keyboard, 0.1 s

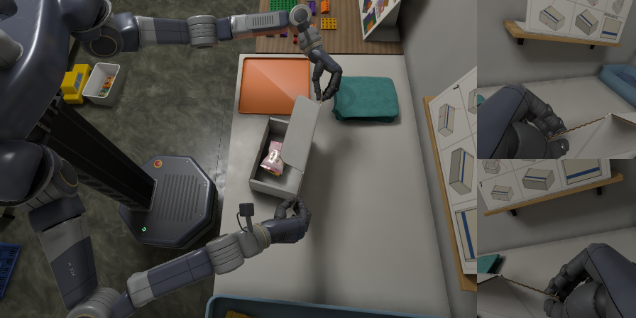R 92 706 174, 29 58 76, 95 -8 -30, 0, tips 15 38 124, 21 51 125, 4 51 125, -12 49 122, -28 49 109. L 194 709 494, -21 59 -78, -95 8 31, 0, tips 15 -39 124, 21 -52 125, 5 -52 125, -13 -51 122, -28 -50 109. Base. Camera 901, -8 92 39, 100 8 0

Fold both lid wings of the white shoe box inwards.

R> a2 f1 w1 e2 ring 0 -1 -1 L> a2 f1 q2
